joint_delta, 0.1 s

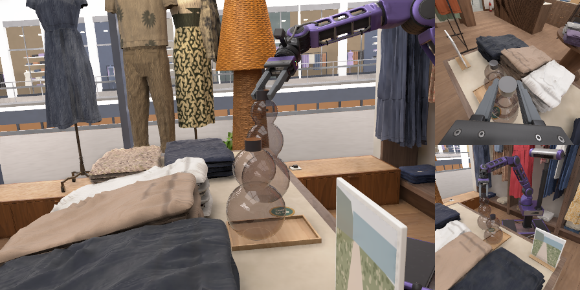R joints -11 26 28 80 -136 -51 -79, 467 470 318, -3 82 -57, 100 3 0, 37. Torso joints 74. Camera -57 1247 401, 65 -73 -22, -75 -65 -6

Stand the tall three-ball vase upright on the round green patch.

R513453516578533519470490
